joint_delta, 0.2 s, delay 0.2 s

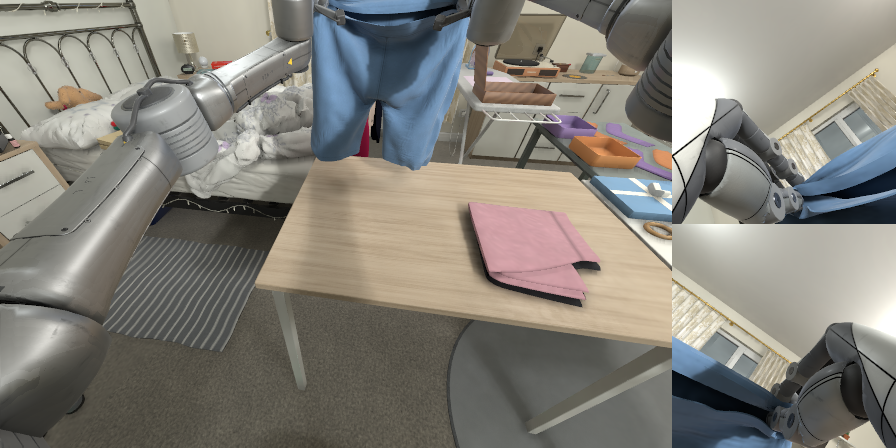R joints 111 35 -90 38 -164 25 -88, 995 -144 1255, 92 1 -38, 38 0 92, 0, tips 17 44 134, 26 53 135, 7 55 134, -11 51 132. L joints 93 35 -65 40 -13 -24 95, 992 184 1264, 93 0 -38, -38 0 -93, 0, tips 17 -39 134, 26 -55 136, 4 -55 137, -11 -51 132. Torso joints 549. Base. Camera 142 15 1257, 75 13 -65, 16 -99 0

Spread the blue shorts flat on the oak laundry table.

R527400242372505452745500t504534482i493479490m499491495r500501500 L499425576306184609735500t505463481i493523488m502515492r500500500 T501 B500500500
